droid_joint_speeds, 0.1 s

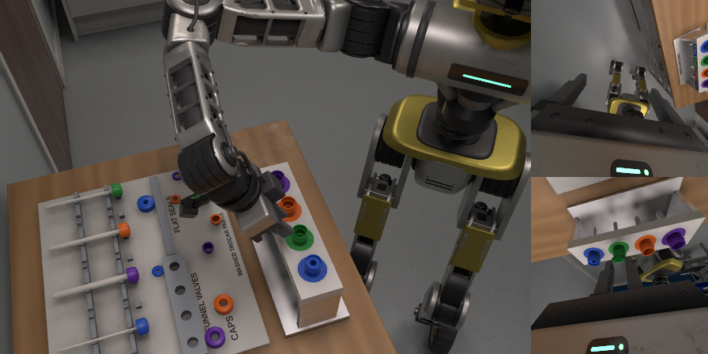R joints 115 56 -115 94 -47 89 -97, 399 -236 191, -32 38 -87, -77 -64 0, 21. L joints 151 40 -109 108 140 -99 64, 307 149 382, 0 0 -100, 0 -100 0, 110. Torso joints 420. Base. Camera 848 -81 910, -57 -23 -79, -37 93 0

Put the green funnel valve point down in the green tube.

[-0.01, 0.01, 0.01, 0.14, -0.01, -0.09, 0.10, 0.83, 0.00, 0.00, 0.00, 0.00, 0.00, 0.00, 0.00, 0.00, 0.001, 0.000, 0.000, 0.00]
